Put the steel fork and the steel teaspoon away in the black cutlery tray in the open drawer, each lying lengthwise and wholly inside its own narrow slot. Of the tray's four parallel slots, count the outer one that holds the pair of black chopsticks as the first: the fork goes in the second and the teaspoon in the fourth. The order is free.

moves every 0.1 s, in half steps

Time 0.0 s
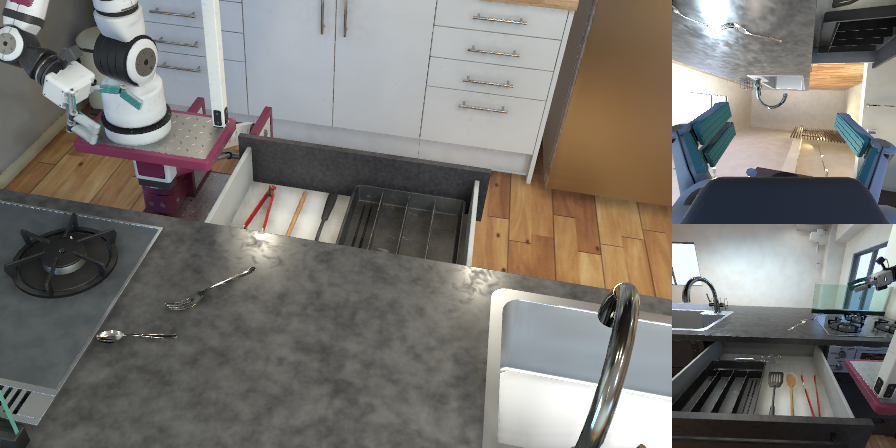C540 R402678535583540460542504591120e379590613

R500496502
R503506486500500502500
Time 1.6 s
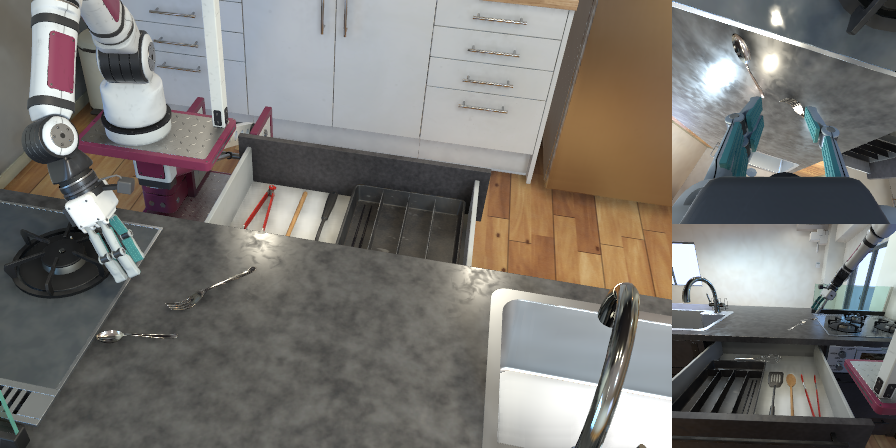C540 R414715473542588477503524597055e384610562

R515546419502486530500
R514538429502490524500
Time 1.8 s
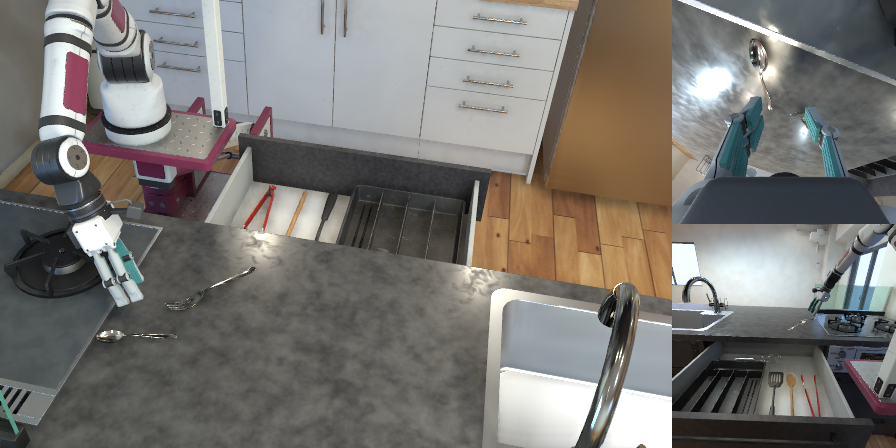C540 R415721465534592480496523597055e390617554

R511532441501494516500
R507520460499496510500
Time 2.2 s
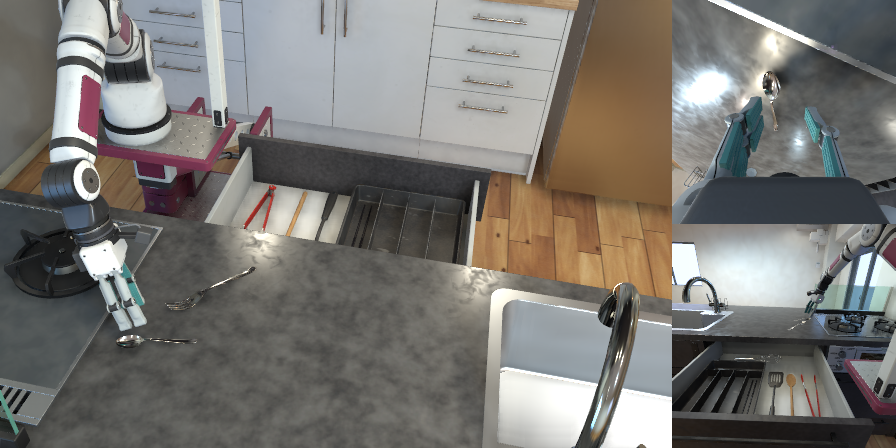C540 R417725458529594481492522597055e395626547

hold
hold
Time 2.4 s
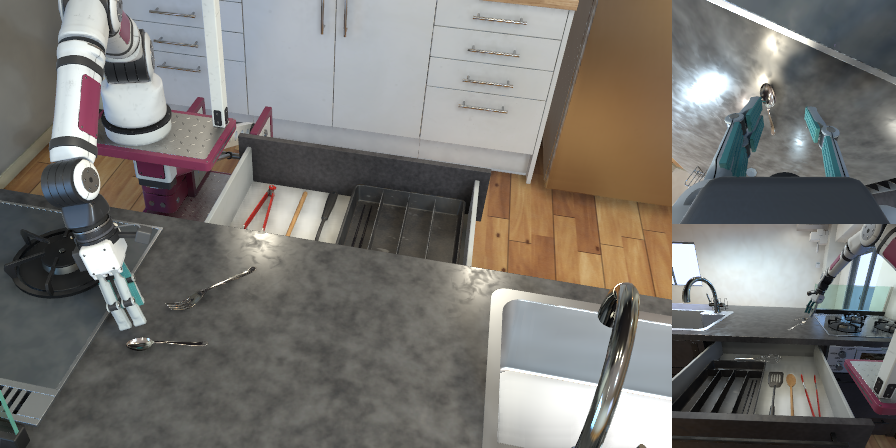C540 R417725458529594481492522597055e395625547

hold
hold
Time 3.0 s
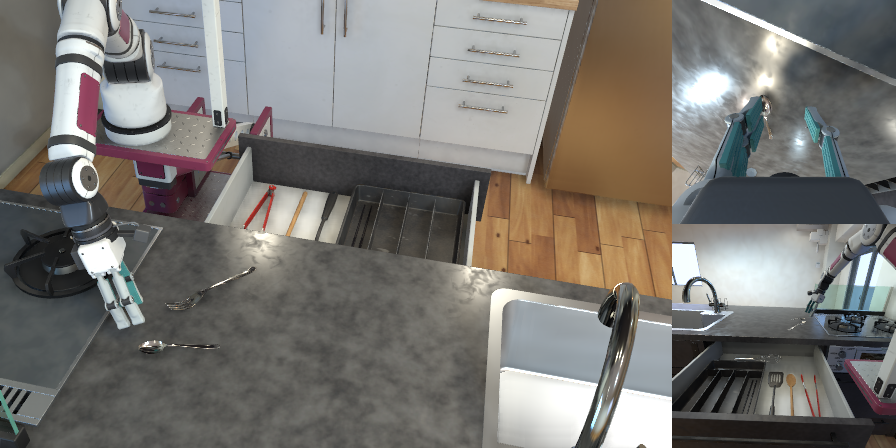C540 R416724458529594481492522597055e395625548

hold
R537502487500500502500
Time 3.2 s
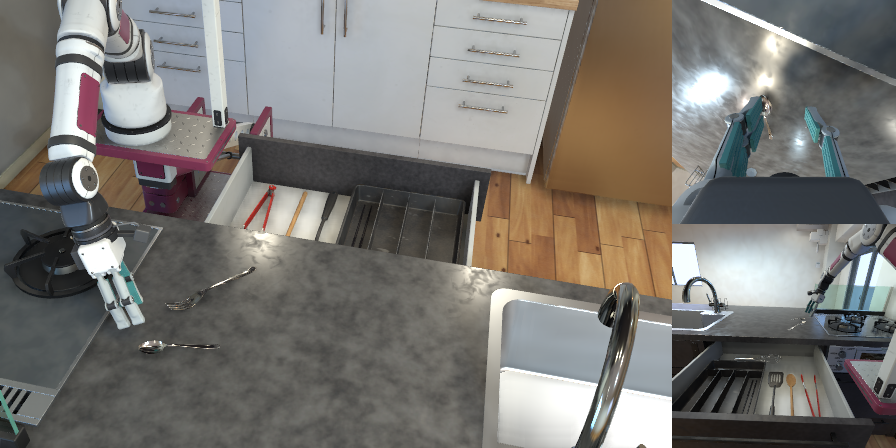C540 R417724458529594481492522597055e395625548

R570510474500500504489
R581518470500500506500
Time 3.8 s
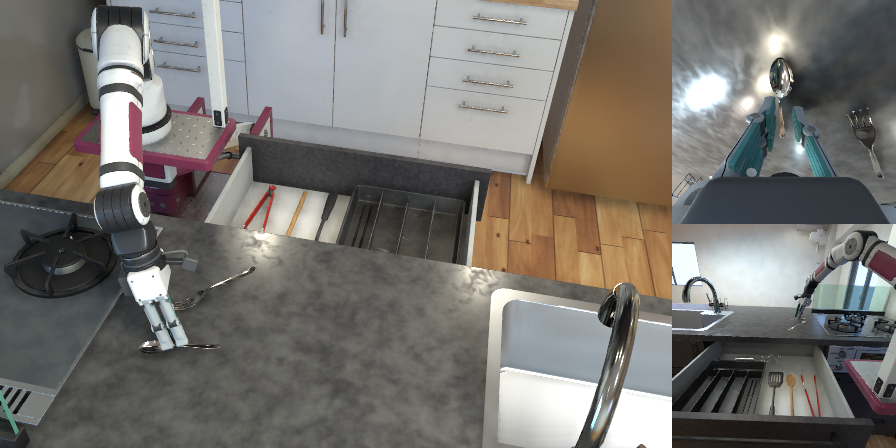C540 R435733450524595481491522597021e408637542

R508522497498500500493
R502512498
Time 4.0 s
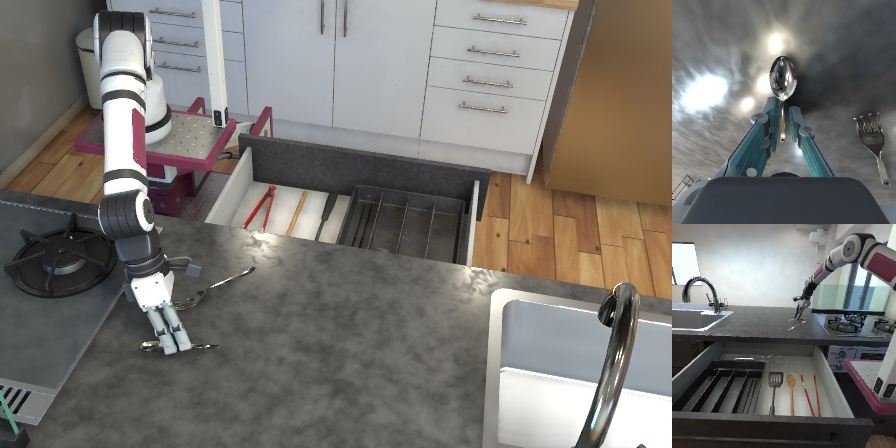C540 R436735449524595480491523597014e408639541

R500504502500500500500
R500504502500500500486
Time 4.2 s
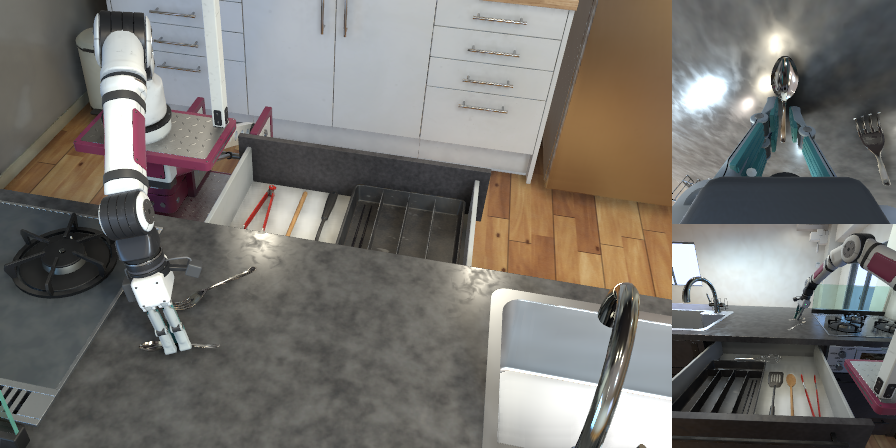C540 R436735449524595480491522597011e409639540

hold
R500502502
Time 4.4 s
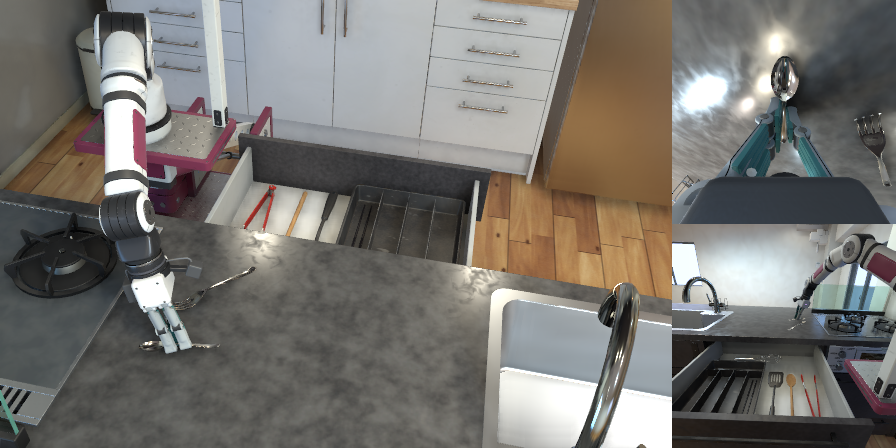C540 R436735449524595480491523597005e409639540

hold
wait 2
R496478506
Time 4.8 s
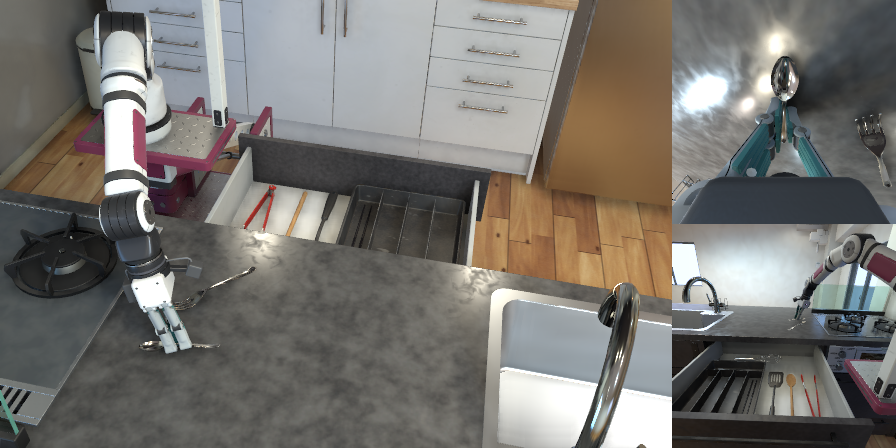C540 R436735449524595480491523597005e409639540

R493452511
R500424522496498502500
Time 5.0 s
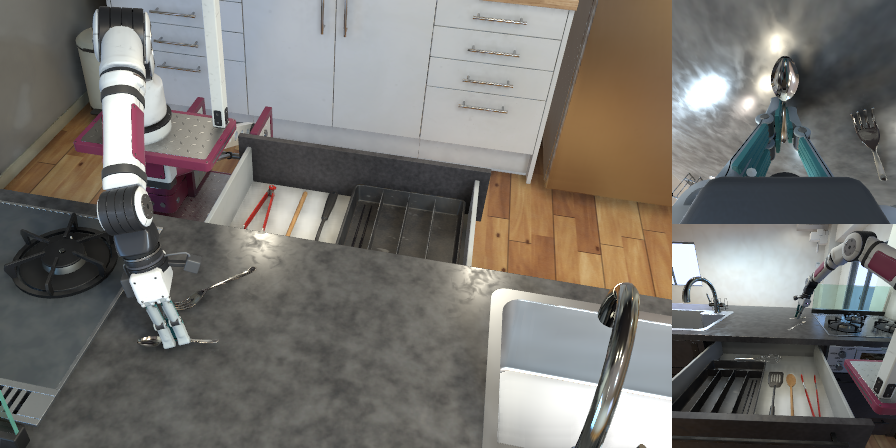C540 R435731450524595480491523597005e408636542

R513418537492496505500
R540434555485492511500
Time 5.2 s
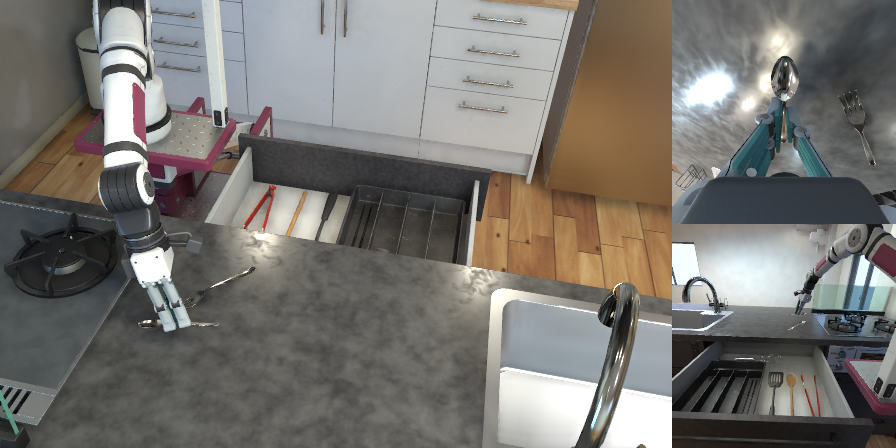C540 R437722453523595477489526596005e409629547

R563462569481486516500
R576484574481482516500
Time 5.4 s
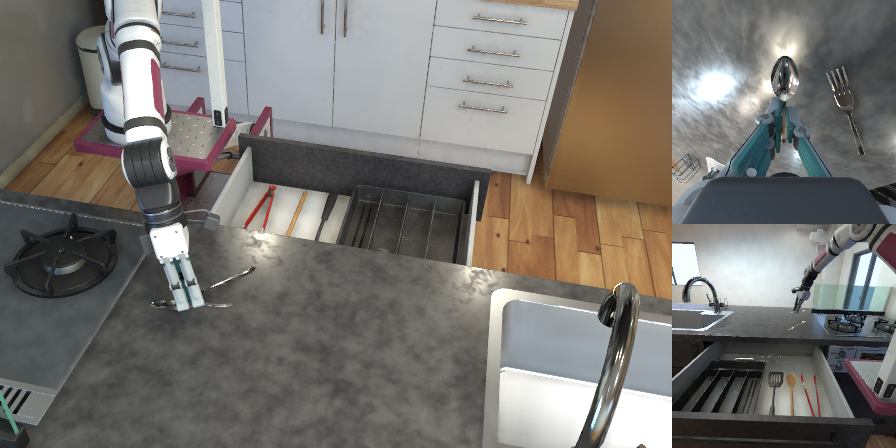C540 R443718461519594472483532593005e414622556

R582494575483480513500
R584500575489478507500
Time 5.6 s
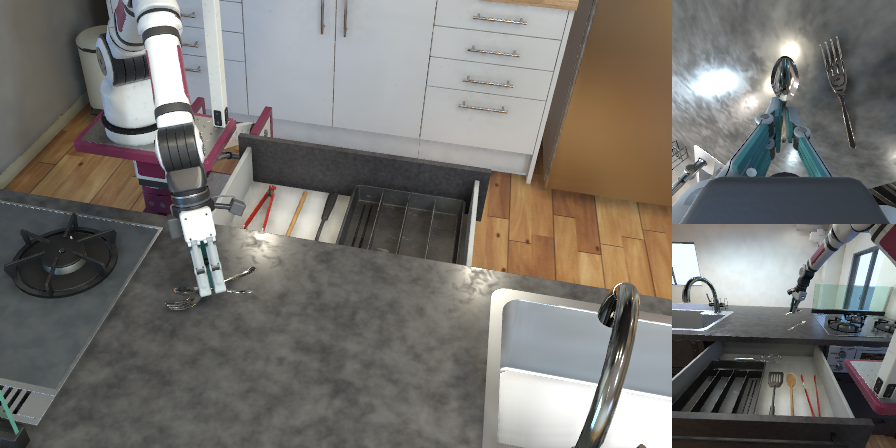C540 R452718469517593467474537589005e419618563

R582500575498478504500
R584498577500478502500
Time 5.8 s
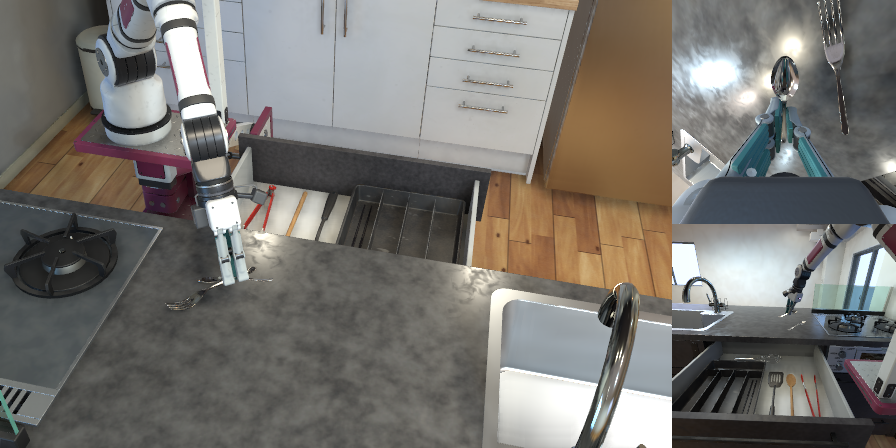C540 R461719476518593467466538586005e423616567

R584498577500478502500
R582500575500478502500
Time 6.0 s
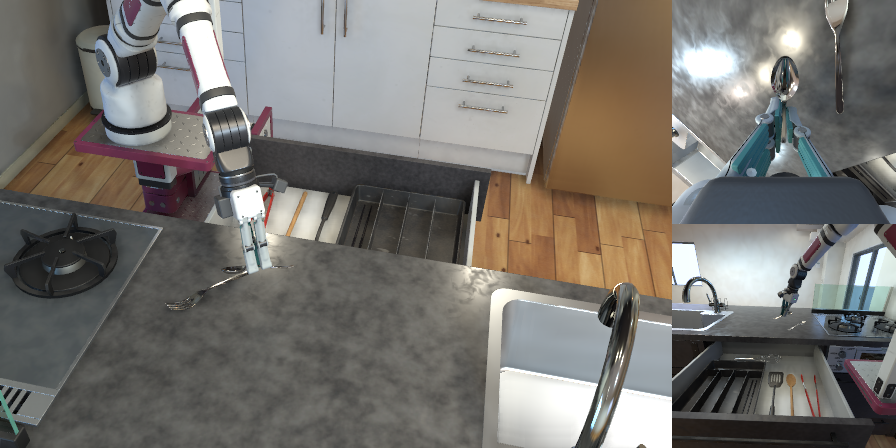C540 R471719484520593468459538583005e426615571

R584502577500476502500
R584500577500476500500
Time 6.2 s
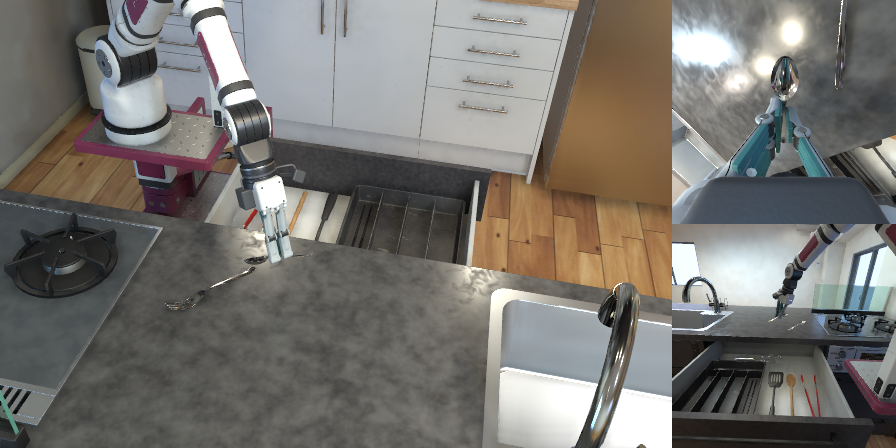C540 R480720492522593470451537579005e429614575

R582498577500476500500
R582500577500476500500
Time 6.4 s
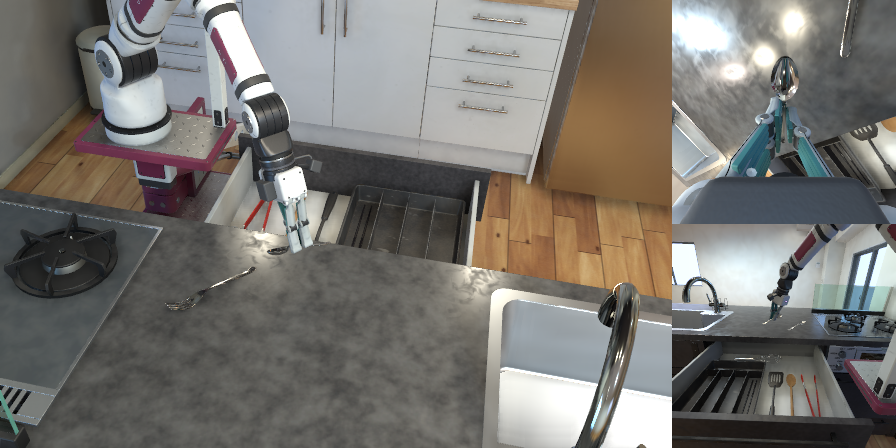C540 R489720500524593472444537574005e431614578

R584500577500478500500
R582500575500478500500
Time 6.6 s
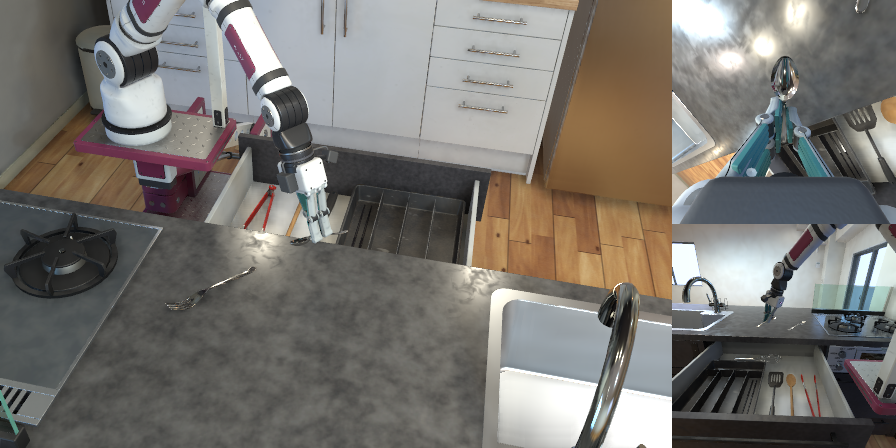C540 R499720508527593474438537569005e435614581

R582500577498476500500
R584500577498476500500
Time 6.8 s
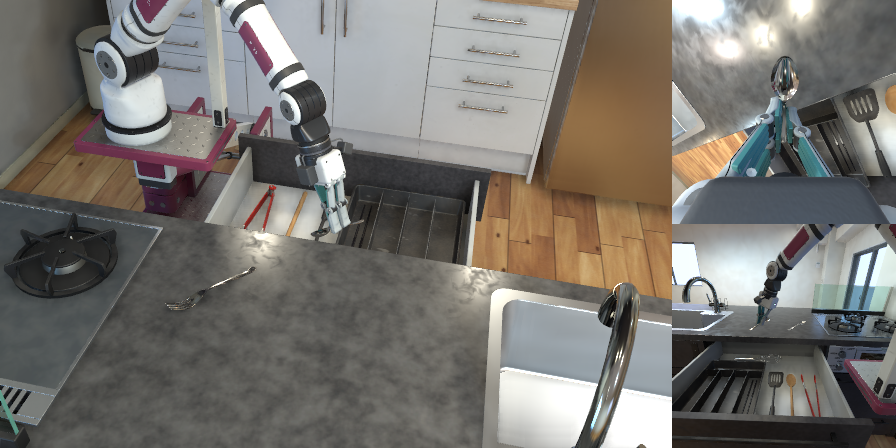C540 R508721516529593476432537563005e438615584

R584502577498476500500
R582508575498478500500
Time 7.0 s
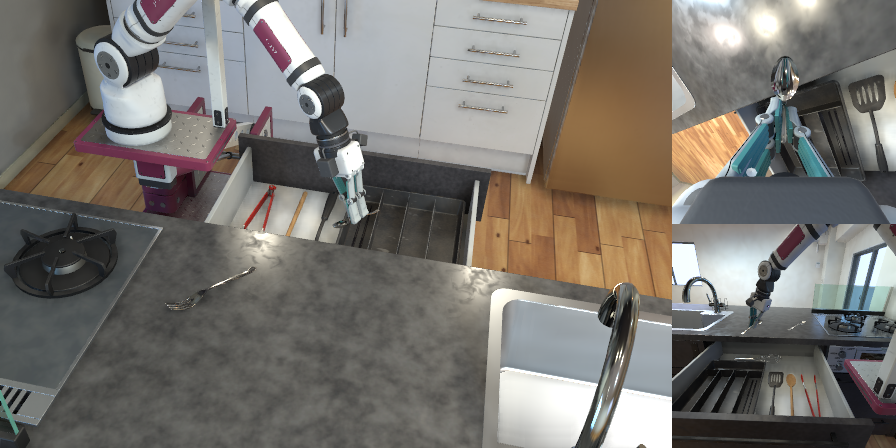C540 R517721525530593478427537557005e442617586

R580514573498478498500
R582522575496476498500
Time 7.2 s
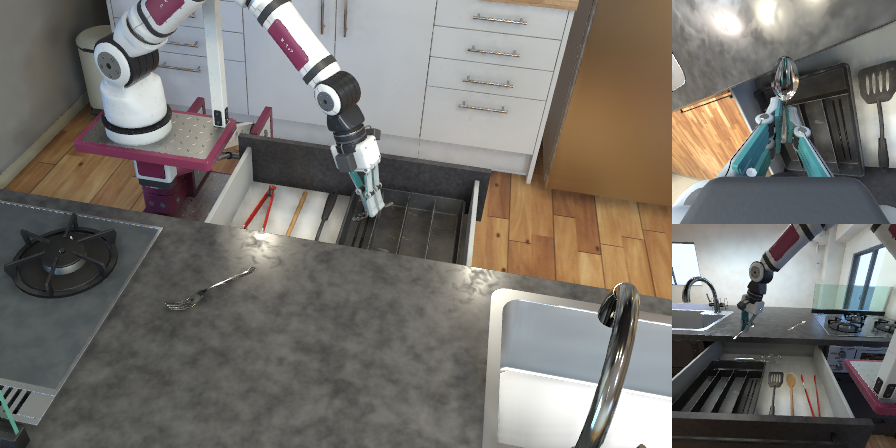C540 R526723532532593480422538550005e446619589

R580528573496476500500
R576536572500476498500
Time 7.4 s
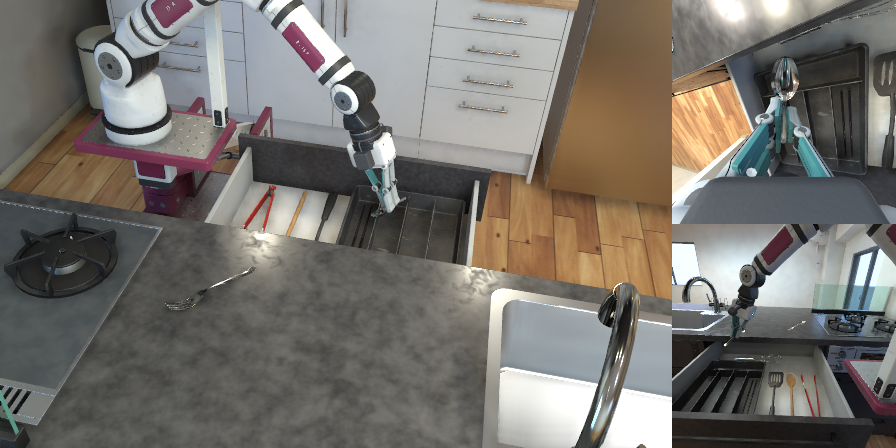C540 R535727540534592482418539543005e451623591

R573544570506476497500
R571554566512474495500
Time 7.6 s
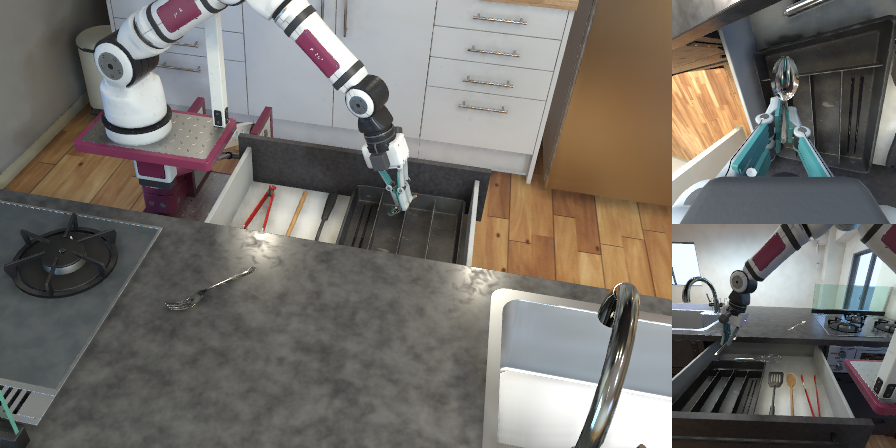C540 R543732548536592487415538536005e455628590

R567560564518474495500
R563568559521472494500
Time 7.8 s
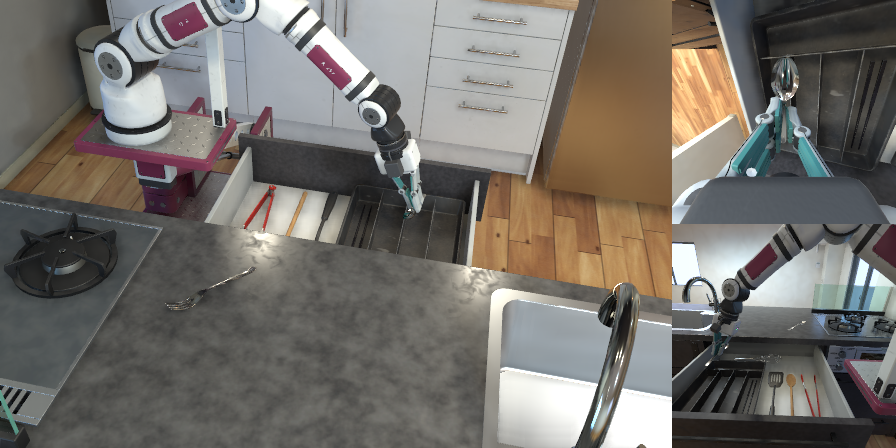C540 R551739554538593496412537530005e459636587

R562570557519474493500
R556570553516480495500
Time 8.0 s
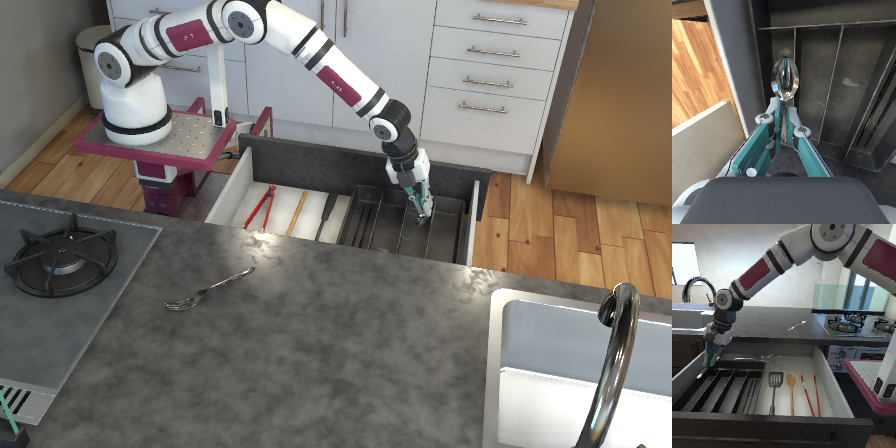C540 R558747561539592506410537523005e463645582

R552568550512486495500
R543558540506492497500
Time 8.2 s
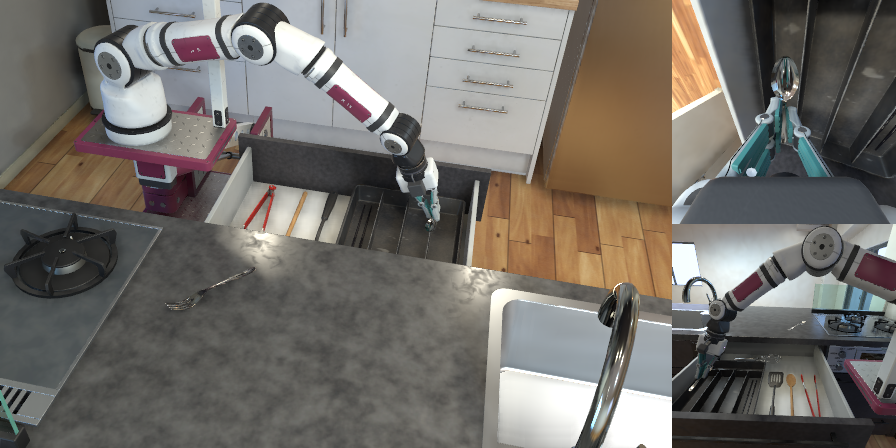C540 R564755566540591513409537520005e467655581

R532544531
R517522517500500498500
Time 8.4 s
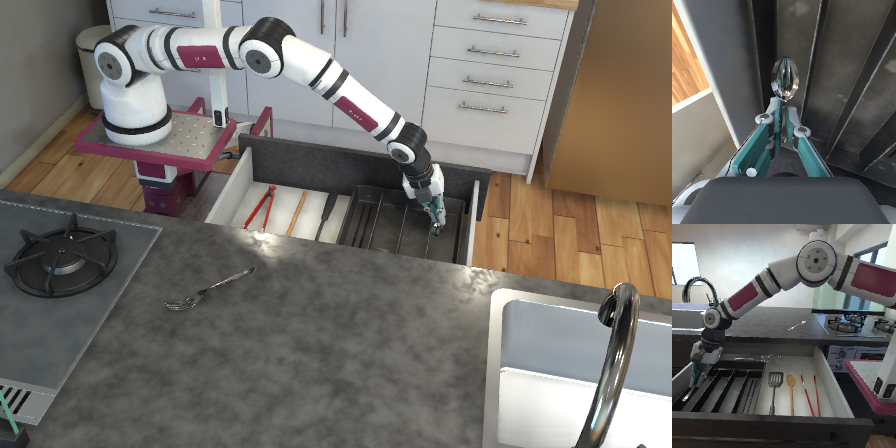C540 R568760569540591515409537519005e470662583

hold
hold
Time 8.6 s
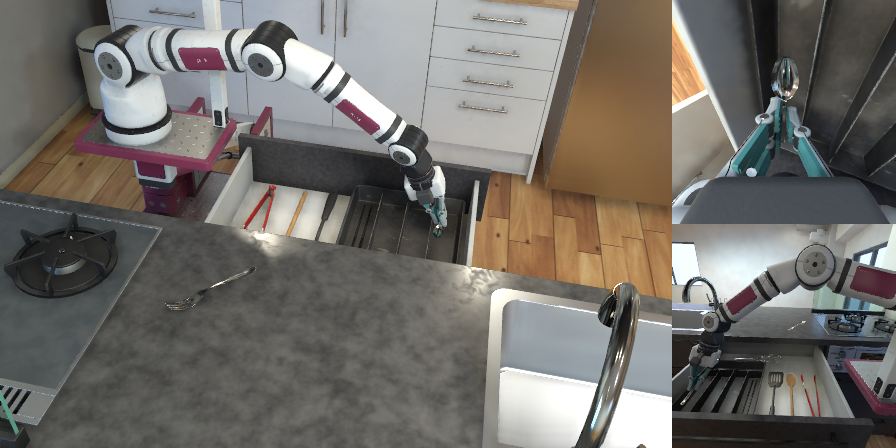C540 R569761570541590514409538519005e470663583

R498496502
hold
hold
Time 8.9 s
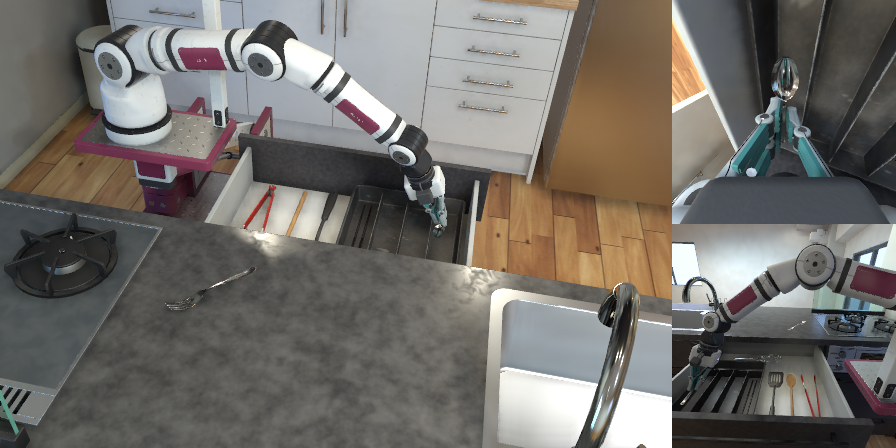C540 R569761570541590515409538519005e470663583

R503524488500502500500
R508550477500504500500
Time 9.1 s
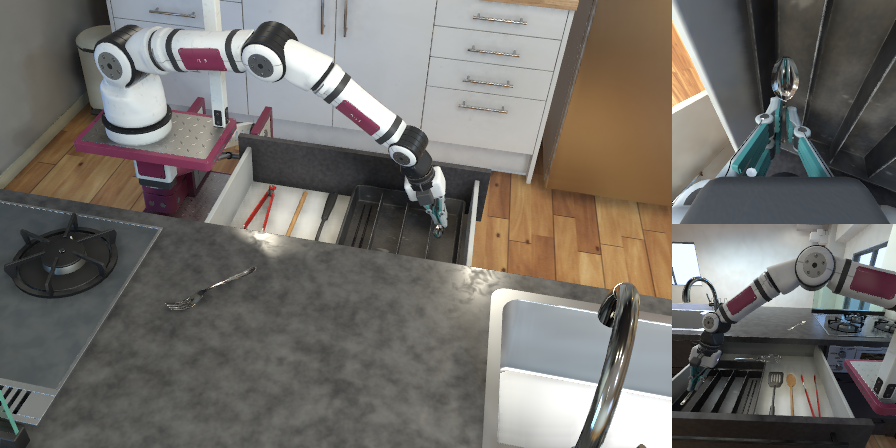C540 R569763569541590514409538520005e471665583

R512556481500504500500
R515544491
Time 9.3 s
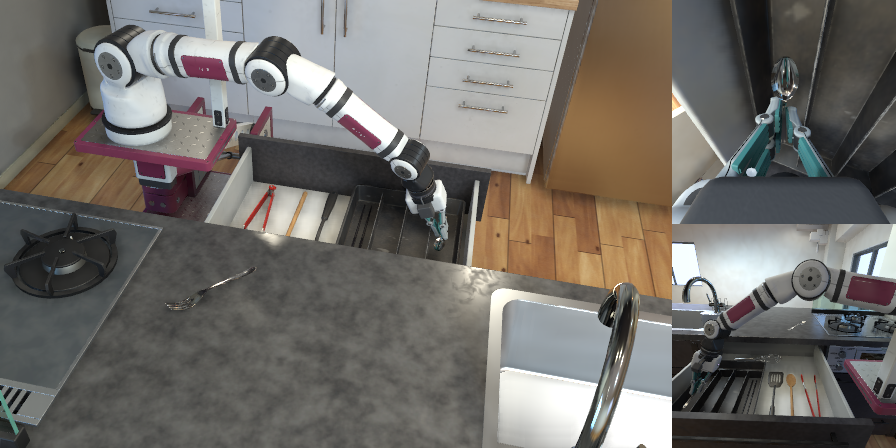C540 R570770566540590514410537521005e472672582

R514534499
R512526499
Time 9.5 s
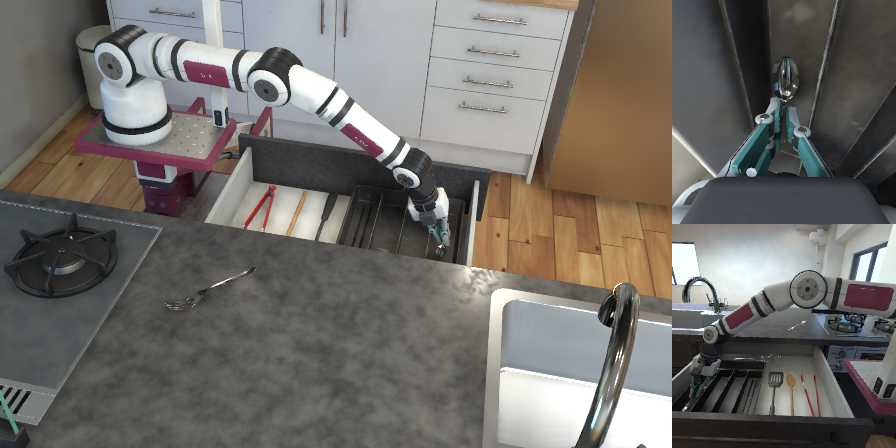C540 R572774566540590514410537521005e473678583

R510520501
R506514500
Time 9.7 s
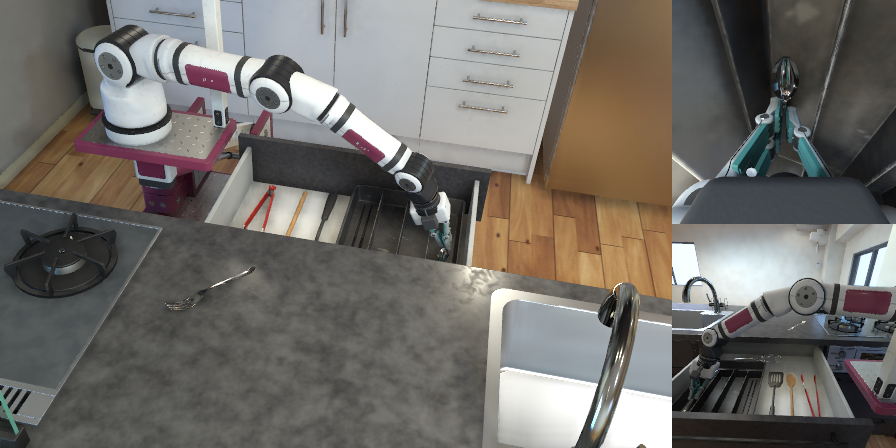C540 R573777566541590514410537521005e474683583

R502506500
hold
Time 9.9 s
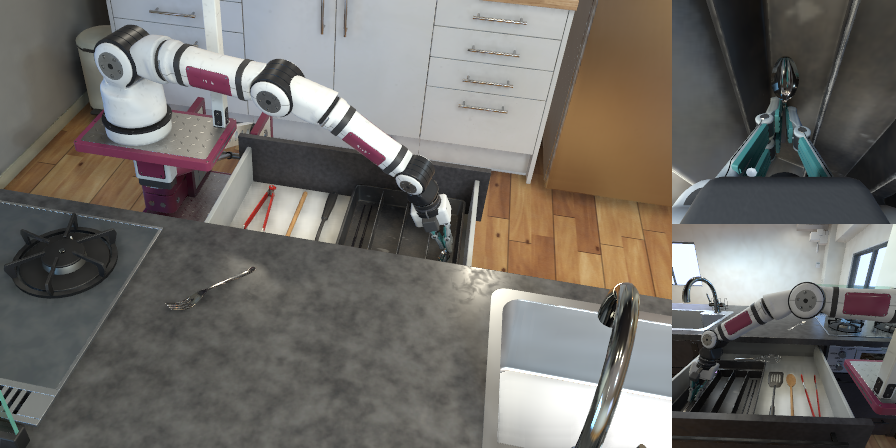C540 R574778566541590514410537522005e474684583

hold
R498498502500500500510
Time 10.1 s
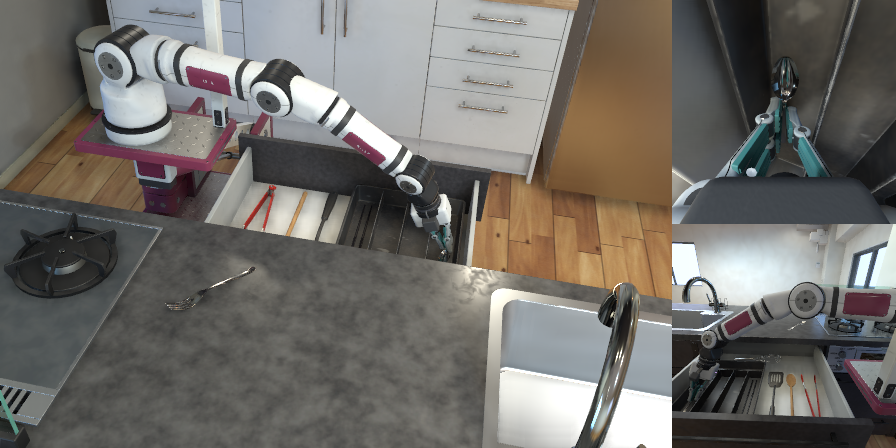C540 R574778565541590513410537522005e474684583

R498498502500500500507
hold
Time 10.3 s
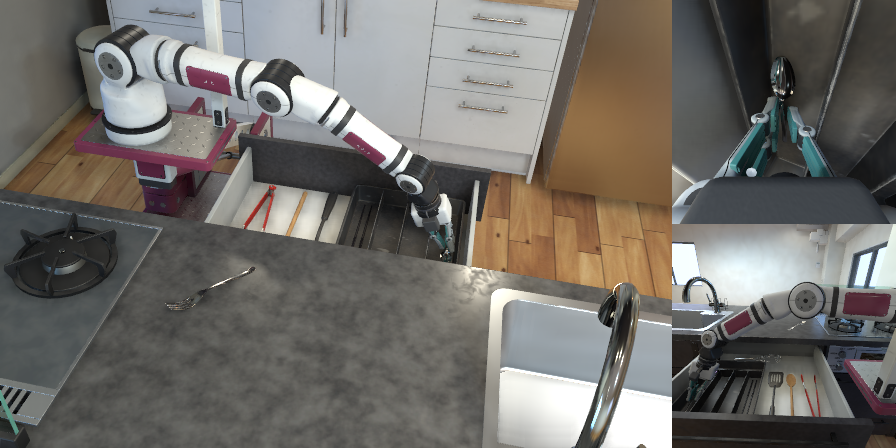C540 R574778565541590513410538522012e474684583

hold
R492488503
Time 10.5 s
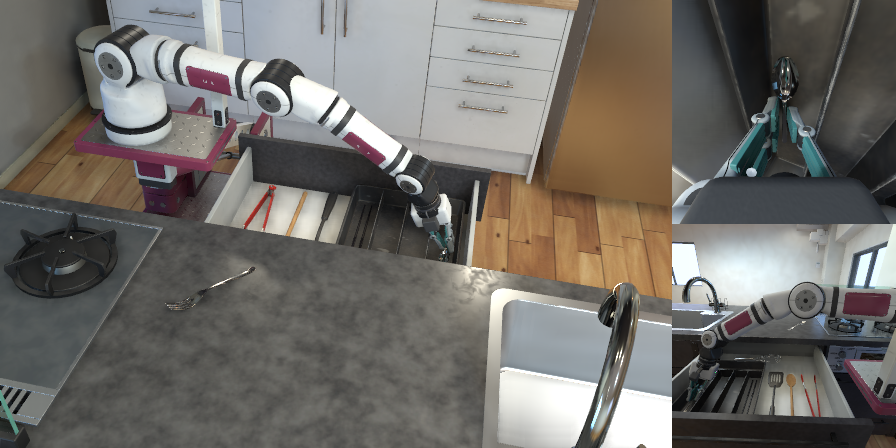C540 R574778565541590513410537521012e474684583

R484466505
R475438506
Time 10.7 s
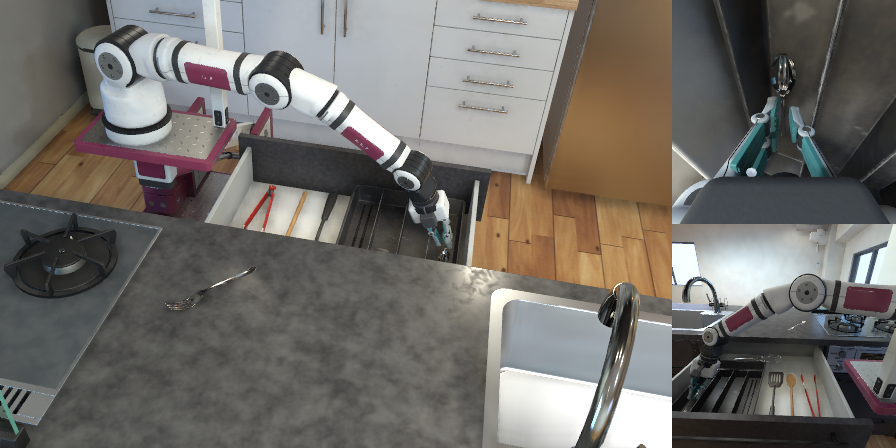C540 R572774566541590513410538522013e473679583

R471422508
R464414503498502502500
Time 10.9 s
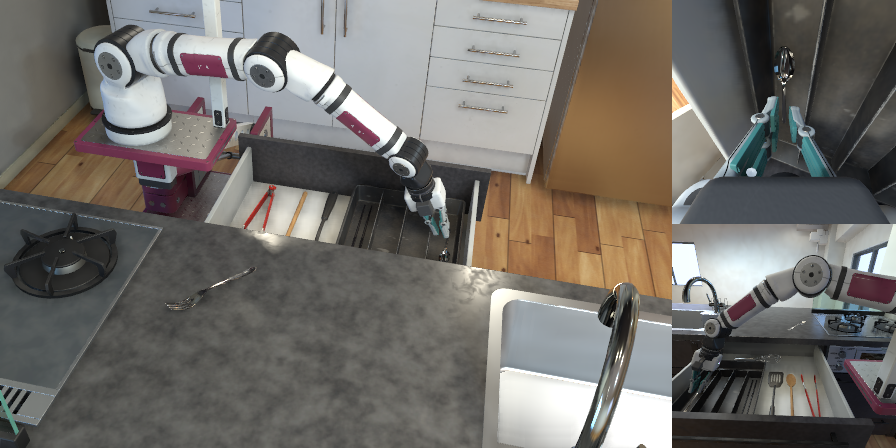C540 R567763567541590513410538522013e470663582

R452408496496506502500
R441406481492512503503
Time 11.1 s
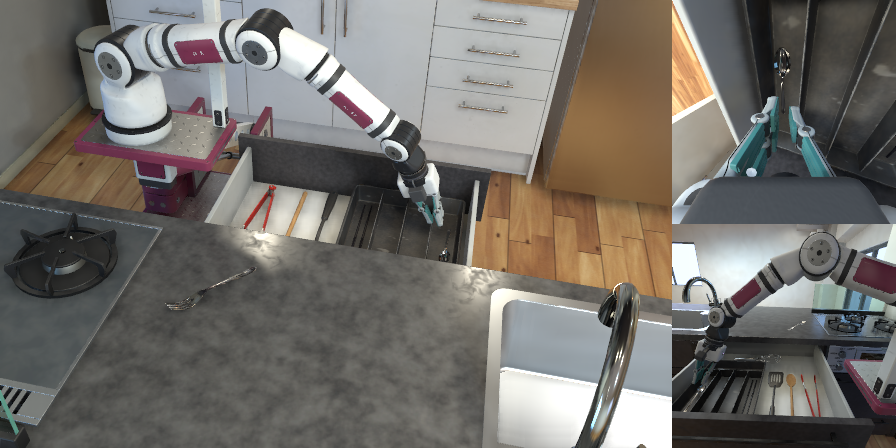C540 R563755566541591510411538523013e468656582

R431418466490516505500
R424430454486518505515
